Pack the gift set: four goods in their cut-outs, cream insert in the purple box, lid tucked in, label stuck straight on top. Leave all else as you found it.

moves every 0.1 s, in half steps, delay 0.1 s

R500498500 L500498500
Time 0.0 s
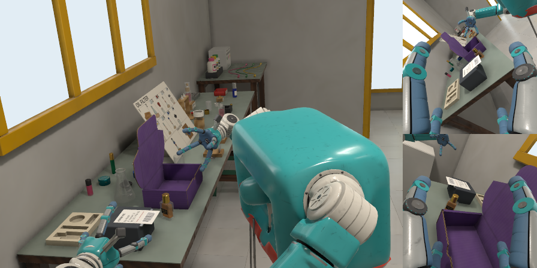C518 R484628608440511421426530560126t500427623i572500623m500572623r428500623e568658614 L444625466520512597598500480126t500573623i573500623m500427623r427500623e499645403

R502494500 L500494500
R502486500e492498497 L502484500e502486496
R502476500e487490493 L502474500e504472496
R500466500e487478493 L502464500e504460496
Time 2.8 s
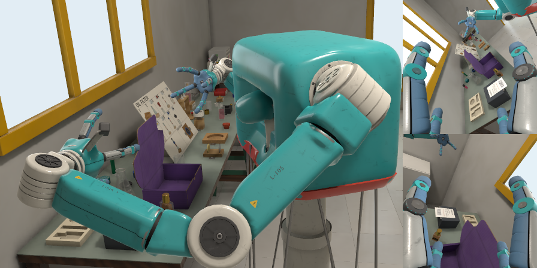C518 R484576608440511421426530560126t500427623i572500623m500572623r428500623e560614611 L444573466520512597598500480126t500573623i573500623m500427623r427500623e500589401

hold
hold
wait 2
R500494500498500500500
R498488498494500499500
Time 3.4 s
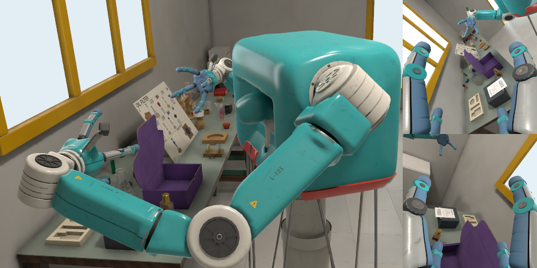C518 R484576608440511421426531560126t500427623i572500623m500572623r428500623e559614611 L444573466520512597598500480126t500573623i573500623m500427623r427500623e500589401

R496482496489502495500
R495478494483502493500
R493472493479502492500e507494505
R491466491475502488500e507492509
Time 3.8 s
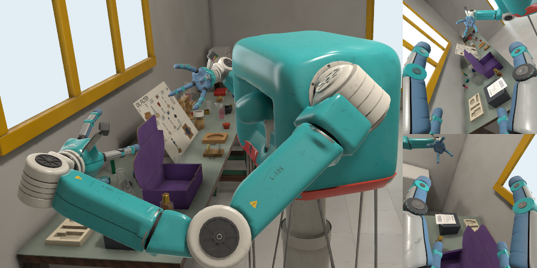C518 R483572607439505421428539558126t500427623i572500623m500572623r428500623e559614611 L444573466520512597598500480126t500573623i573500623m500427623r427500623e500589401

R491460491468500485500e505492510
R491454489464500483500e505492508
R491452489460498482500e505492510
R491448489454496480500e505492510
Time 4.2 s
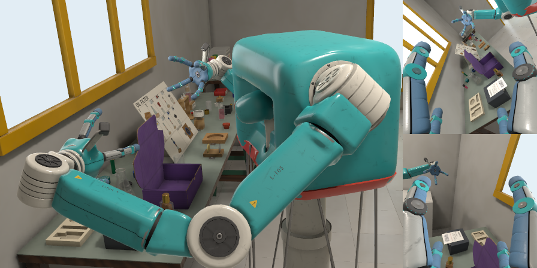C518 R481563604439493421434560546126t500427623i572500623m500572623r428500623e560612614 L444573466520512597598500480126t500573623i573500623m500427623r427500623e500589401

R491444489450494476500
R491440489445492471500
R491440493441488467500
R491438495435484466500
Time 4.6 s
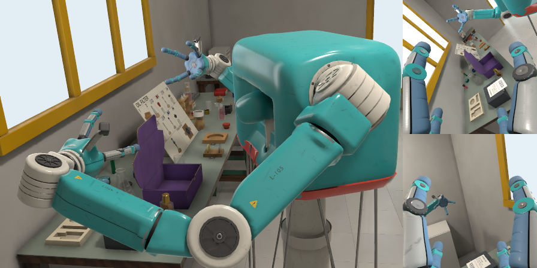C518 R479551602441475424447584513126t500427623i572500623m500572623r428500623e561610616 L444573466520512597598500480126t500573623i573500623m500427623r427500623e500589401

R490438497432482464500
R488442499428478460500
R486446501426472457500
R484450505421468453500
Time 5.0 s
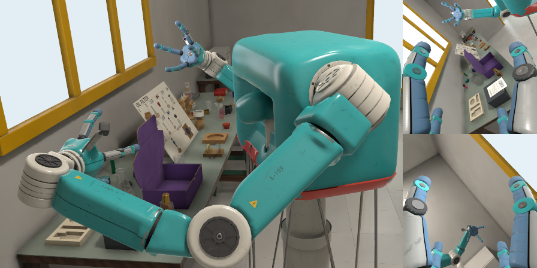C518 R476538601442454433475589461126t500427623i572500623m500572623r428500623e562607619 L444573466520512597598500480126t500573623i573500623m500427623r427500623e500589401

R481454510419466451500e507484515
R479462512417464451500e503486514
R475470512415462451500e505486514
R469480515413460450500e505484516
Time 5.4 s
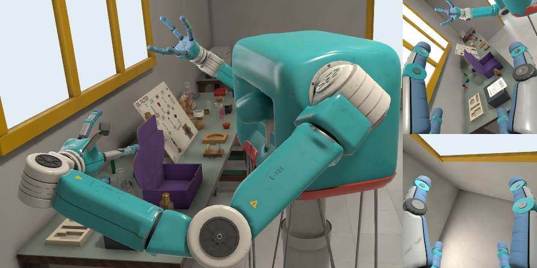C518 R472528604438440449520550416126t500427623i572500623m500572623r428500623e564603623 L444573466520512597598500480126t500573623i573500623m500427623r427500623e500589401

R465490517411458448500e503482516
R458498522407460448500e498482518
R442504527401462447500e482478526
R426512531401468447500
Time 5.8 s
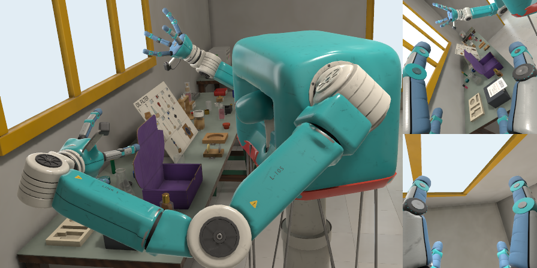C518 R464527608428438468551485415126t500427623i572500623m500572623r428500623e564599627 L444573466520512597598500480126t500573623i573500623m500427623r427500623e500589401

R419522532405472446500
R418534526411478446500e453468536
R425546515415484446500e455464536
R434556508419490445500e457466532
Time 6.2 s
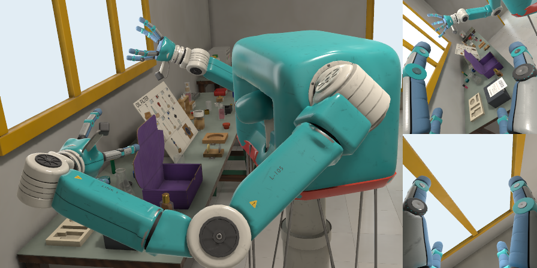C518 R444533615409460491541414471126t500427623i572500623m500572623r428500623e555593634 L444573466520512597598500480126t500573623i573500623m500427623r427500623e500589401

R444564503425494447500e458466528
R456568498431500446500e460464526
R469568493437504447500e462464522
R481568492443510449500e464464519
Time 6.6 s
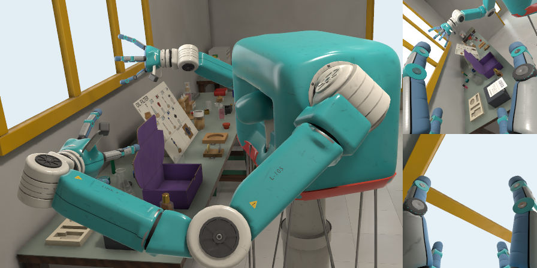C518 R432549615400497500503403525126t500427623i572500623m500572623r428500623e546586641 L444573466520512597598500480126t500573623i573500623m500427623r427500623e500589401

R491566493451514450500e467464517
R499560494458516454500e469466515
R507556493464518457500e473468512
R514548495470518461500e475468510
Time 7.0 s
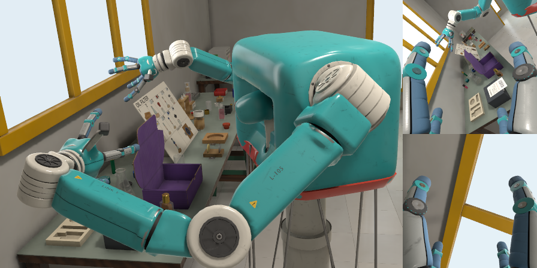C518 R430564613406533504476423558126t500427623i572500623m500572623r428500623e538578644 L444573466520512597598500480126t500573623i573500623m500427623r427500623e500589401

R518540496475518466500e479472508
R518536498481518470500
R518528500486516473500
R518520502488514479500
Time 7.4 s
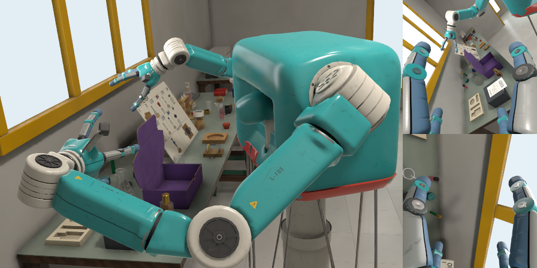C518 R434574613418556509467441574126t500427623i572500623m500572623r428500623e534573646 L444573466520512597598500480126t500573623i573500623m500427623r427500623e500589401

R516516501490512483500
R512510501495510486500
R508504501497506492500
hold
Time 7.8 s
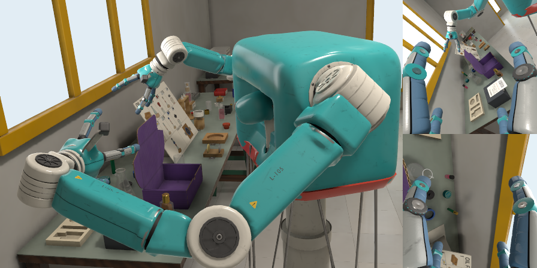C518 R437578613426566512468450580126t500427623i572500623m500572623r428500623e531570647 L444573466520512597598500480126t500573623i573500623m500427623r427500623e500589401

R504498500
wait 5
R502496500
hold
hold
hold
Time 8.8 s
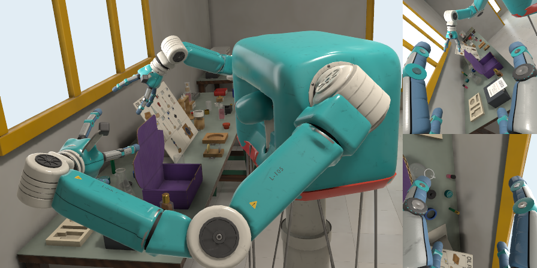C518 R437578613426567511468450581126t500427623i572500623m500572623r428500623e531570647 L444573466520512597598500480126t500573623i573500623m500427623r427500623e500589401

R507502505500500498500
R513510513t500504500i496500500m500496500r504500500
R522520522500502496500t500512500i488500500m500488500r512500500
R533530531499502494500t500512500
R542538540501500494500t500510499i490500499m500490499r510500499e564522492
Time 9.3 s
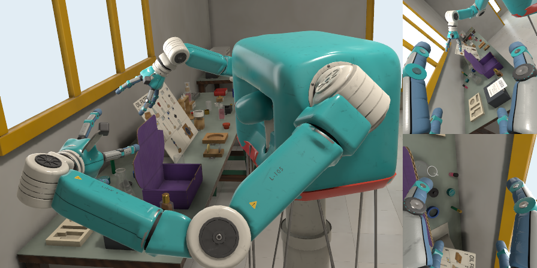C518 R440581616428568512467451581121t500433624i567500624m500567624r433500624e535572646 L444573466520512597598500480126t500573623i573500623m500427623r427500623e500589401

R550542546501500492500t500506499i490500499m500490499r510500499e573520489
R556542547501500492500t500505500i489500500m500489500r511500500e577520485 L502498502
R558542545499502492500t500505500i488500500m500488500r512500500
R559544535499502490500t500506500i487500500m500487500r513500500
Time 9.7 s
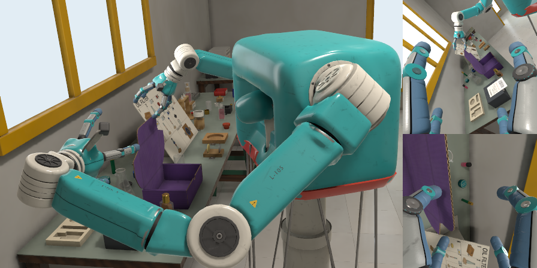C518 R450590625432572512464453581097t500444623i554500623m500554623r446500623e550577644 L444573466520512597598500480126t500573623i573500623m500427623r427500623e500589401

R558548525501500490500t500507500i488500500m500488500r512500500
R553554513501500492500t500508500i488500500m500488500r512500500
R546562502501502492500t500509500i488500500m500488500r512500500
R536570495t500509500i493500500m500493500r507500500
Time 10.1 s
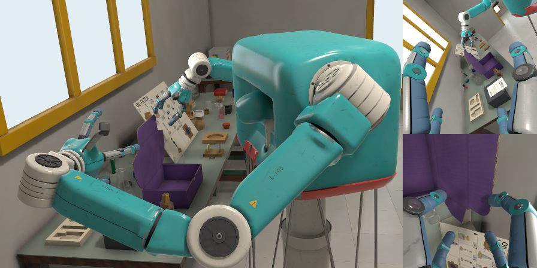C518 R462601631437576513462455581074t500452623i539500623m500539623r461500623e564580639 L444573466520512597598500480126t500573623i573500623m500427623r427500623e500589401

R528578493500500496500t500512500i495500500m500495500r505500500
R522582498t500512500i496500500m500496500r504500500
R520582504500500498500t500503500i493500499m500493499r507500499
R519580510t500512496i478500492m500478492r522500492e526520474
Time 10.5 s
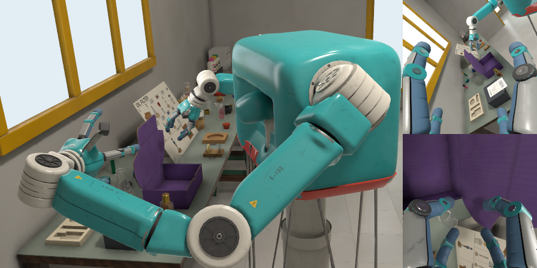C518 R468618630439579513461456581053t500465623i531500623m500531623r469500623e572586632 L444573466520512597598500480126t500573623i573500623m500427623r427500623e500589401

R520576516t500504499i495500499m500495499r505500499
R518566520t500515496i485500494m500485494r515500494
R516554523t500498502i511500504m500511504r489500504
R512536519
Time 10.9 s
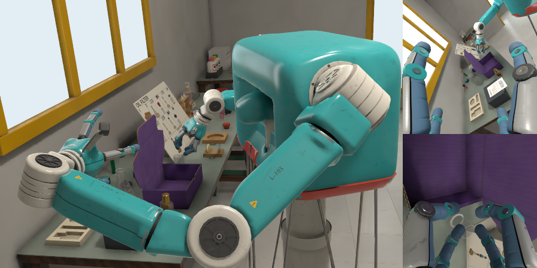C518 R472635633440579513461457581031t500474621i519500620m500519620r481500620e577590627 L444573466520512597598500480126t500573623i573500623m500427623r427500623e500589401

R507520513
R503506506i506500501m500506501r494500501
hold
R500498500
